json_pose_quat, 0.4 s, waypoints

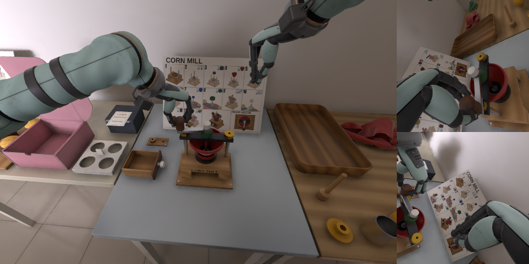R 520 -119 342, 0 0 -100, 91 42 0, 0, tips 12 35 104, 20 40 105, 5 41 105. L 527 55 220, 0 1 -100, -57 82 0, 21, tips 12 -21 105, 20 -55 105, 4 -55 105. Base. Camera 180 1 502, 73 1 -68, 1 -100 0
{"right": {"position": [0.520, -0.119, 0.342], "rotation": [0.001, 0.539, 0.843, -0.001], "gripper": 0.000, "thumb": [0.012, 0.035, 0.104], "index": [0.020, 0.040, 0.105], "middle": [0.005, 0.041, 0.105]}, "left": {"position": [0.527, 0.055, 0.220], "rotation": [0.003, -0.299, 0.954, 0.002], "gripper": 0.021, "thumb": [0.012, -0.021, 0.105], "index": [0.020, -0.055, 0.105], "middle": [0.004, -0.055, 0.105]}, "base": [0.000, 0.000, 0.000]}

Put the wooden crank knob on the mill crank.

{"right": {"position": [0.520, -0.118, 0.342], "thumb": [0.012, 0.039, 0.103], "index": [0.020, 0.041, 0.105]}, "left": {"position": [0.535, 0.055, 0.218], "rotation": [0.000, -0.297, 0.955, 0.002], "gripper": 0.006, "thumb": [0.013, -0.040, 0.099], "index": [0.019, -0.047, 0.103], "middle": [0.005, -0.045, 0.101]}}
